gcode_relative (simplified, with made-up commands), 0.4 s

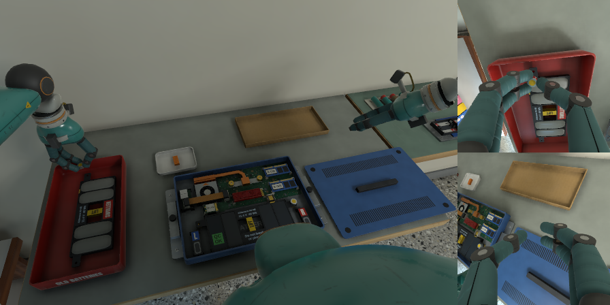R 442 -316 141, 42 49 -76, 46 -84 -28, 19, tips 0 -18 145, 12 17 147, -12 17 147. L 541 379 64, 0 1 -100, -17 -99 -1, 5, tips 0 12 145, 12 -9 146, -12 -10 147. Base. Camera 49 127 592, 63 -17 -76, -24 -97 2

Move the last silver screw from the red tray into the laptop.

T1 G91 G1 X0.0 Y0.0 Z0.0 A0.0 B0.0 C0.0 S18.6
T2 G91 G1 X0.1 Y0.2 Z0.4 A0.0 B0.0 C0.0 S0.0
T2 M100 (index) 0.0 1.0 0.0
